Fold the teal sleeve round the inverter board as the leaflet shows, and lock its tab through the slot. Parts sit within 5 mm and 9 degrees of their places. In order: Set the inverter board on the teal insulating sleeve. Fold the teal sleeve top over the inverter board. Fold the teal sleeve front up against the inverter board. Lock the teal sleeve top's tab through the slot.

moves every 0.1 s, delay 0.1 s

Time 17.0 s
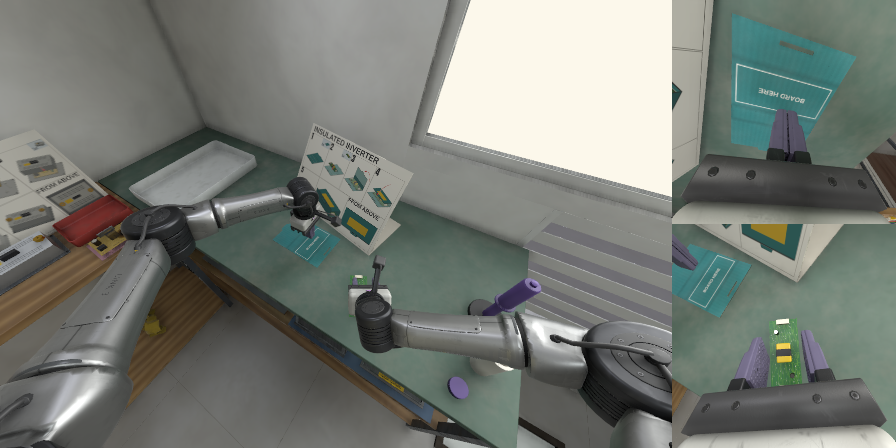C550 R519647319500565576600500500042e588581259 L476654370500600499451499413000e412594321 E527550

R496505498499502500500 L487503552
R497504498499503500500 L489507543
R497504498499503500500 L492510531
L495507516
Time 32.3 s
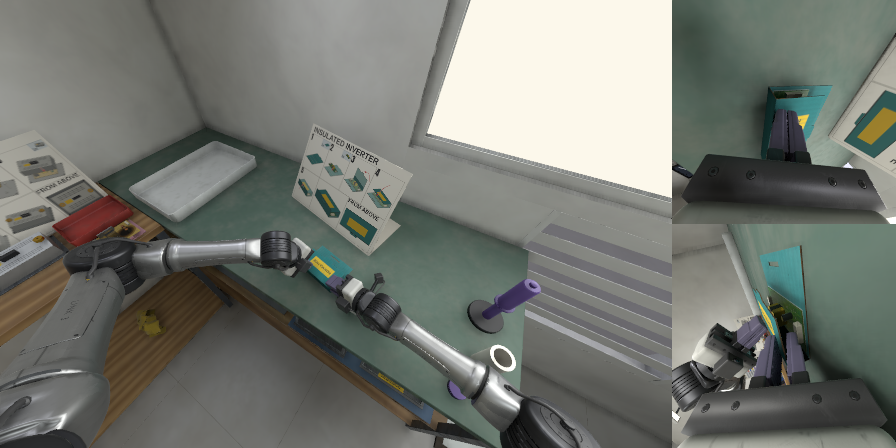C550 R496660327430535562525594475011e585627241 L478657342529590531561457567000e386603307 E527550

L503492502489500510500
L512491512487500512500
L521493522486500513500
L528495529485500514500
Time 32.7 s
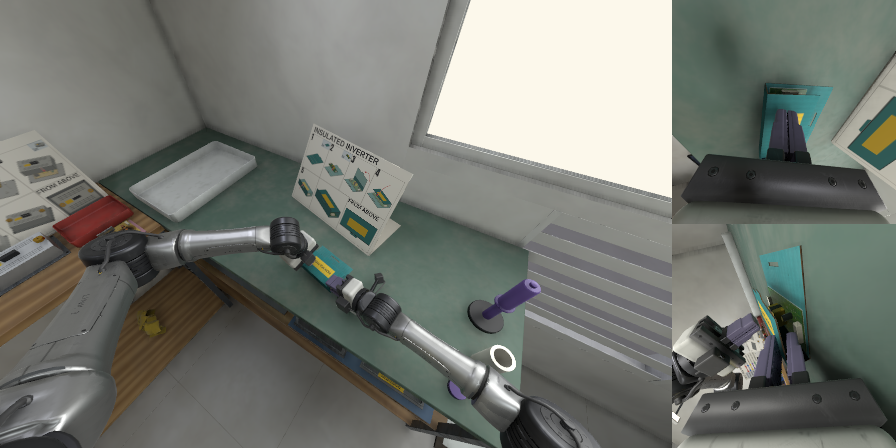C550 R496660327430535562525594475011e585627241 L479655343519596521565471571000e394602312 E527550

L530500531487500513500
L529512529492500508500
L525525526
L516531517
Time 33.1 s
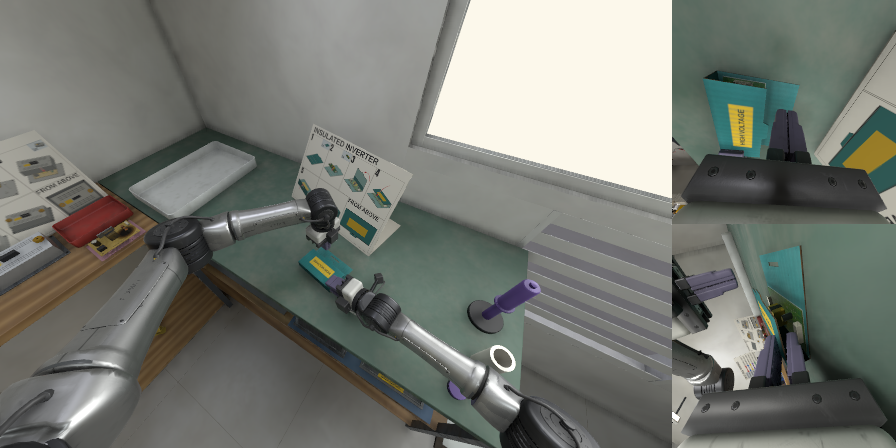C549 R496660327430535562525594475011e585628241 L493655358500600500568500573000e420602321 E527550

L507529508
L502518503
L500507500
hold
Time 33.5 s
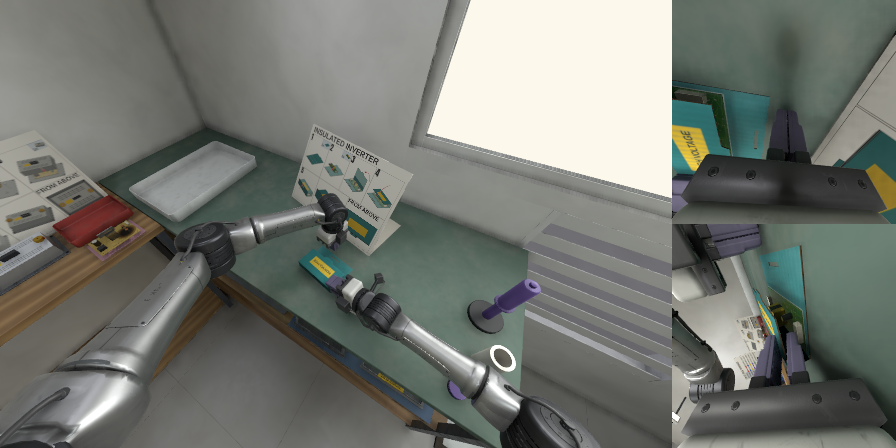C550 R496660327430535562525594475011e585627241 L498666363500600500568500574000e429607320 E527550

hold
hold
hold
L499502497
hold
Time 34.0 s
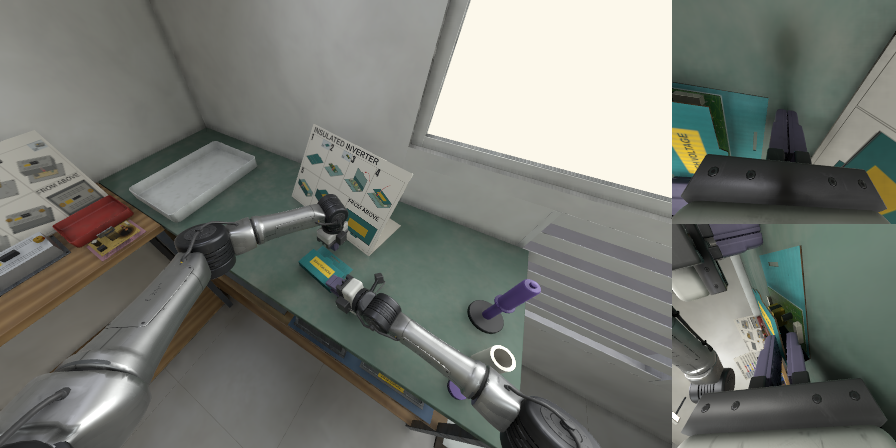C550 R496660327430535562525594475011e585627241 L498666363500600500568500574000e429607320 E527550

hold
R499510497 L495502494
R499511497 L492502491
L493502492
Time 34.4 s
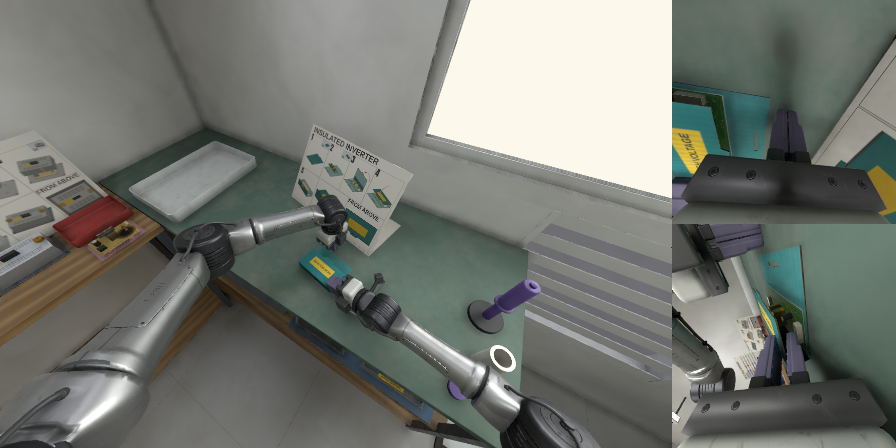C550 R496660327430535562525594475011e585628241 L497666362500600500568500574000e428607320 E527550

L496501495
R499511497497500499500 L497499496
L497496496
L497494496
